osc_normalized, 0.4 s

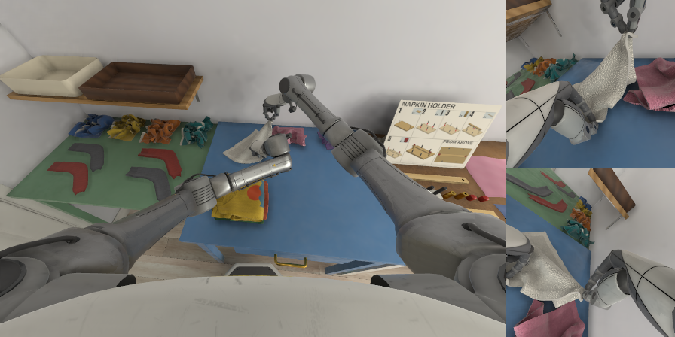R 828 -86 917, 17 -1 -98, 39 92 6, 0, tips 17 43 134, 19 60 135, 7 49 68, -11 46 60. L 685 -46 796, 16 -13 -98, -63 -77 1, 0, tips 18 -43 131, 18 -60 133, 7 -47 74, -11 -43 65. Base. Head 0 54. Camera 130 -1 1456, 58 0 -81, 0 -100 0

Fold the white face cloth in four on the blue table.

[0.000, 0.000, 0.000, 0.000, 0.000, 0.000, 1.00, 0.000, 0.000, 0.000, 0.000, 0.000, 0.000, 0.000, 0.000, 0.000, 0.000, 0.000, 0.000, 0.015, 0.018, -0.006, 0.000, 0.000, 0.000, 1.00, 0.001, -0.022, -0.007, 0.002, 0.017, -0.005, 0.001, -0.004, -0.023, 0.000, -0.006, -0.018, 0.000, 0.000, 0.000, 0.000, 0.000]
